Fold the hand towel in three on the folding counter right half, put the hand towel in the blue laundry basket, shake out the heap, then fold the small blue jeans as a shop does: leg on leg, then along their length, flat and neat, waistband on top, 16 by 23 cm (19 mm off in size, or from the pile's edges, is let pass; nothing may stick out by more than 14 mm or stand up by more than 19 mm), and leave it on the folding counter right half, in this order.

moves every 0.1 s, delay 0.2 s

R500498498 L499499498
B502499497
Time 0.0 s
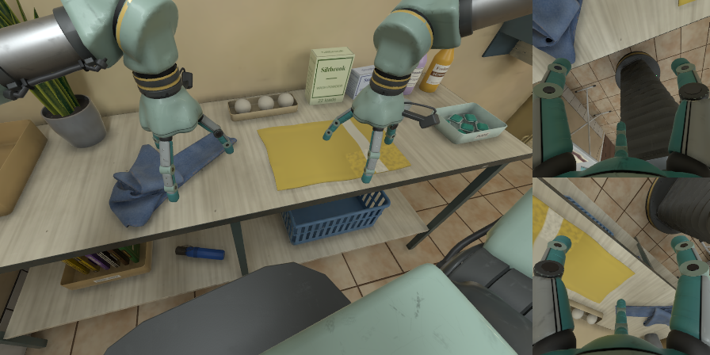C550 R552593349500600500409500459142t500418647i571541647m429541647e601501310 L461583331500600500591500541142t500582647i571459647m429459647e404533291 E476550

B506495487
L500499499 B512489474
B518483461
R502502503 B523477450
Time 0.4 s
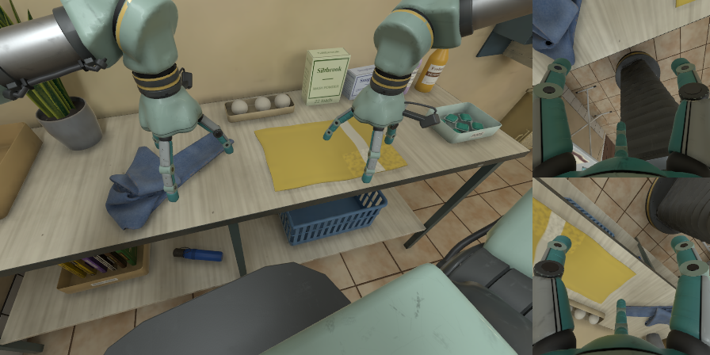C550 R552593350500600500409500459142t500418647i571541647m429541647e601501311 L461583332500600500591499541142t500582647i571459647m429459647e404534291 E476550

B527473440
B531469432
B534467425
B535465421
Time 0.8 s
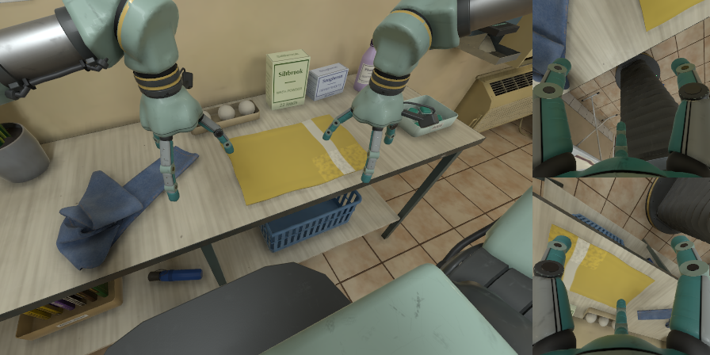C550 R552593350500600500409500459142t500418647i571541647m429541647e598501311 L461584332500600500591500541142t500582647i571459647m429459647e403534287 E476550

B535464420
B535464421
B534465424
B532468429
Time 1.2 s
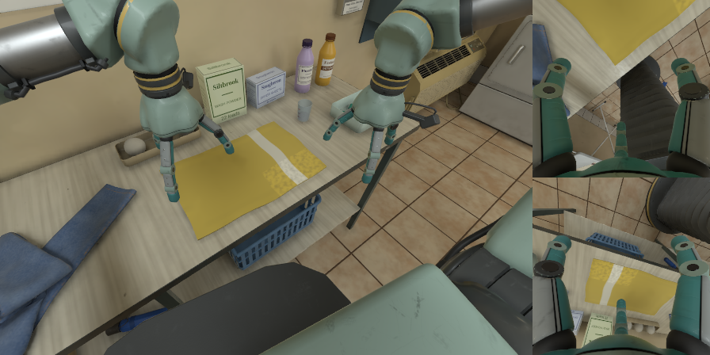C550 R552593349500600500409500459142t500418647i571541647m429541647e598501310 L462583331500600500591500541142t500582647i571459647m429459647e403533285 E476550

B528472437
B524476446
B519481457
B514487469
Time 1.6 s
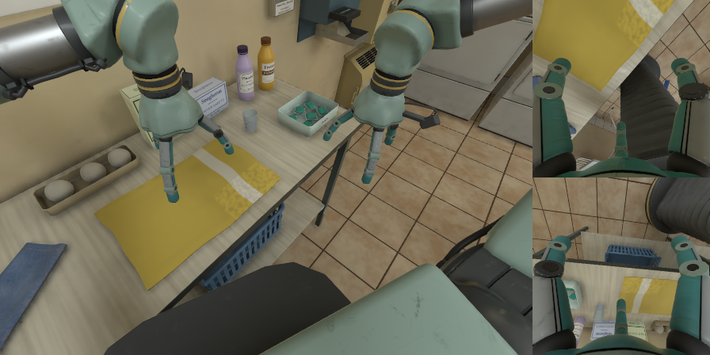C550 R552594348500600499409499459142t500418647i571541647m429541647e598501308 L461583331500600499591500541142t500582647i571459647m429459647e402533286 E476550

B508493483
hold
hold
hold
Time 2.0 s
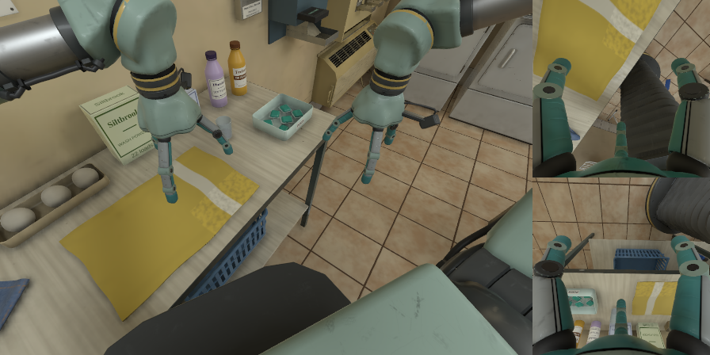C550 R551593348500600500409499459142t500418647i571541647m429541647e600501308 L461583330500600500591500541142t500582647i571459647m429459647e403533289 E476550

hold
hold
E501500
E517500
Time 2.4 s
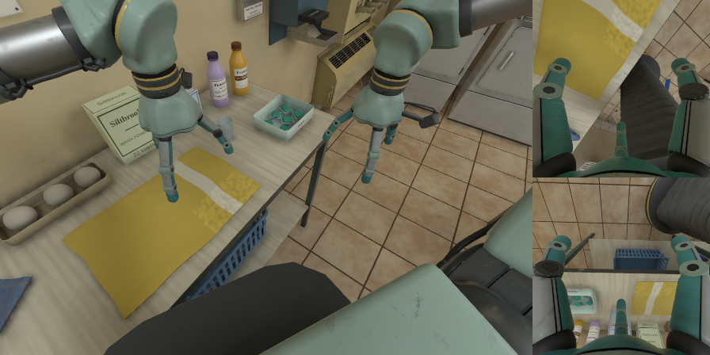C550 R552593349500600500409500459142t500418647i571541647m429541647e601501310 L461583332500600500591500541142t500582647i571459647m429459647e405533291 E476550

E545500
R498497497 L498498497 E577501
E598501
E598501
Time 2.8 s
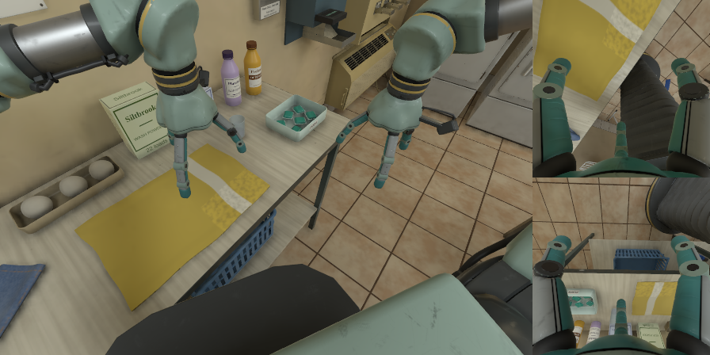C550 R563593344500600500405500468142t500418647i571541647m429541647e608501300 L471583334500600500595500533142t500582647i571459647m429459647e410533299 E481550

E575501
hold
hold
hold
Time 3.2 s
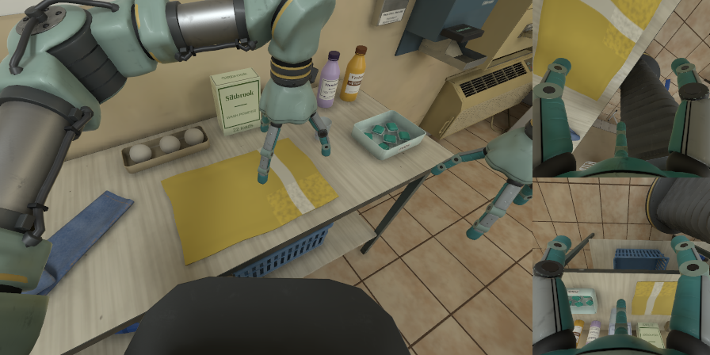C550 R599593312500600500400500505142t500418647i571541647m429541647e625501255 L511583338500600500600500496142t500582647i571459647m429459647e442533327 E503550

hold
hold
L498499499
hold
R496499499t500508500i493496500m507496500 L493501501500499500500t500492500i493504500m507504500
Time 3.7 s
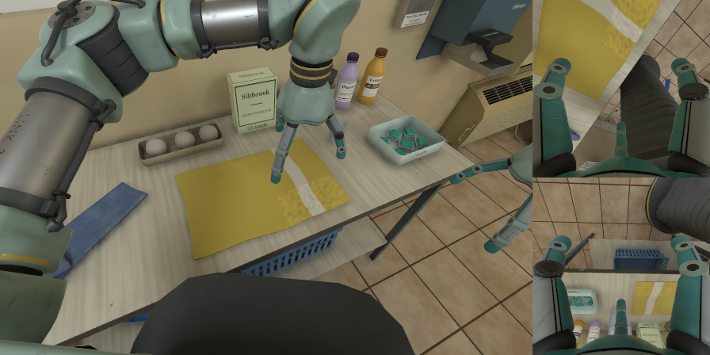C550 R603593308500600500400500509142t500418647i571541647m429541647e626501250 L515583337500600500600500492142t500582647i571459647m429459647e445533330 E505550

R492500499t500512500i490494500m510494500 L485506504500498500500t500488500i489506500m511506500
R487501498500499500500t500511500i490494500m510494500 L476511508500496500500t500489500i490506500m510506500
R484501499t500509499i491495499m509495499 L470514511500495500500t500491500i491505500m509505500
R483501499t500506500i491495500m509495500 L468514512500494500500t500494500i490506500m510506500
R483501499t500505500i491495500m509495500 L468514512500495500500t500495500i490506500m510506500
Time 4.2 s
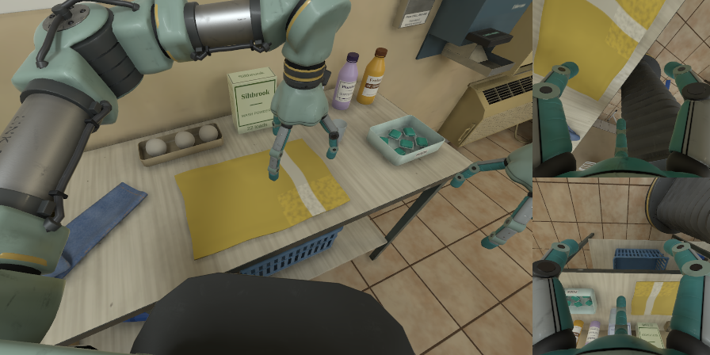C550 R601594308500600500400500509126t500429647i561535647m439535647e625501251 L512585338500600500600500493126t500571647i561465647m439465647e442535330 E505550

R484501499t500505500i490494500m510494500 L469515511500495500500t500495500i491506500m509505500
R484502498500499500500t500507500i490494500m510494500 L470515511500495500500t500493500i490506500m510506500
R484502498t500508500i490494500m510494500 L470514511500495500500t500492500i490506500m510506500
R484502499t500508500i490494500m510494500 L469514511500494500500t500492500i490505500m510506500
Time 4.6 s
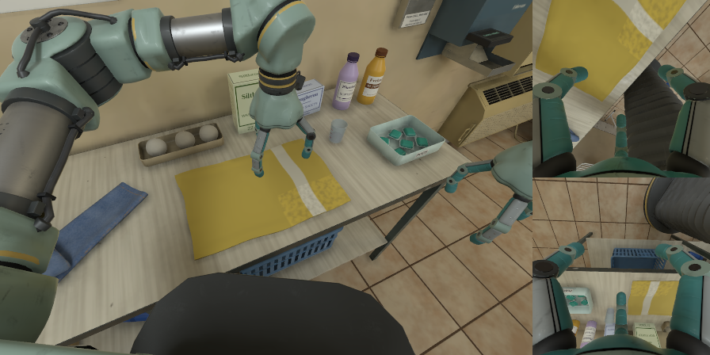C550 R596594308500600500400500508105t500436647i551530647m449530647e624500254 L502590343500600500600500499105t500564647i551471647m449471647e433538330 E505550

R484501499t500508500i490494500m510494500 L468515512500494500500t500492500i490506500m510506500
R483501499500499500500t500508500i490494500m510494500 L468515512501494500500t500492500i490506500m510506500
R483501499t500509500i489494500m511494500 L469514512501495500500t500491500i489506500m511506500
R483502499t500510500i489494500m511494500 L469514511500495500500t500491500i489506500m511506500
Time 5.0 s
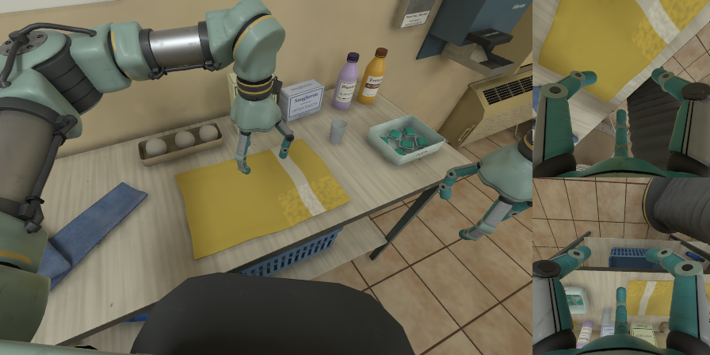C550 R591595308500600500400500507081t500446647i540523647m460523647e622499257 L493595346500600499600500506081t500555647i540477647m460477647e425541329 E505550

R484502498t500512500i495497500m505497500 L469515511500495500500t500488500i495503500m505503500e477514494
R484502498t500512500i495497500m505497500 L469515512500495500500t500488500i495503500m505503500e479513494
R484501499501499500500t500512500 L469515512500495500500t500487500e478513493
R484501499t500503499i494497498m506497498 L469514512500495500500t500497499i494503498m506503498e480512493
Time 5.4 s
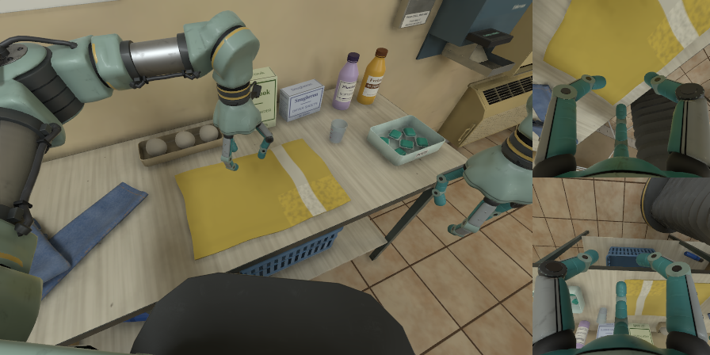C550 R587596308500600499400500506056t500457647i528516647m472516647e621498260 L483600351500600500599500511056t500543647i528484647m472484647e417544327 E505550

R483501499500499500500t500512496i482490493m518490493 L469514511500495500500t500488496i483510493m517510493
R483502498t500502499i497498499m503498499e496505514 L469514511500495500500t500497499i497502499m503502499
R484502499500499500500t500511497i490494496m510494496e498507514 L469515512500495500500t500488497i490506496m510506496
R484502499t500499502i509505503m491505503e500508513 L469515512501495500500t500501502i509495503m491495503
